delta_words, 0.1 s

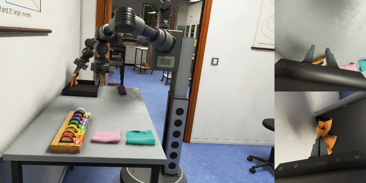R -494 352 1833, -50 87 1, 87 50 -2, 3. L -202 297 1283, 0 100 0, 80 0 -60, 33. Base. Camera 464, 2 25 97, 100 -9 0

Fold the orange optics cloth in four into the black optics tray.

R right 5 down 3 tipaway 0 close 2
